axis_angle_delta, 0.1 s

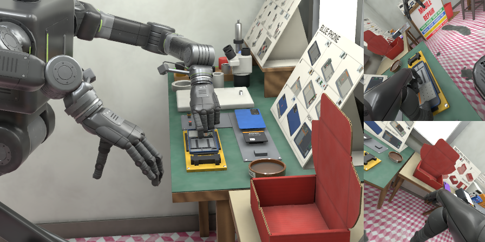R 375 -391 868, 0 0 -100, 100 0 0, 96, tips 15 -12 123, 21 106 124, 4 106 125, -13 107 122, -28 104 102. L 451 75 760, 0 0 -100, -21 98 0, 30, tips 15 -16 107, 16 -78 108, 6 -44 72, -10 -40 63, -22 -40 57. Base. Camera 649 -1332 1329, -16 92 -35, 99 15 -5

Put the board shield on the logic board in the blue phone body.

right position: 0.0 0.0 0.0
left position: -0.1 0.0 0.4; rotation: -0.99 0.11 -0.13 0.1; gripper: 3.1; thumb: 0.1 0.1 0.0; index: 0.0 0.0 0.0; middle: 0.0 0.0 0.1; ring: 0.0 0.0 0.2; little: 0.1 0.1 0.2
base: 0.0 0.0 0.0
